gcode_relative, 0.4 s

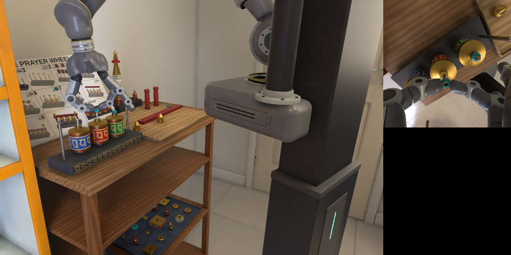R 443 329 145, -4 -11 -99, -30 -95 11, 9, tips 0 -19 158, 30 95 176, 0 14 160, -30 97 176. Base. Camera -381 669 396, 71 -62 -34, -65 -76 2

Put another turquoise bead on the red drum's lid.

G91 G1 X-0.1 Y-0.4 Z-18.0 A0.0 B0.0 C0.0 S0.0
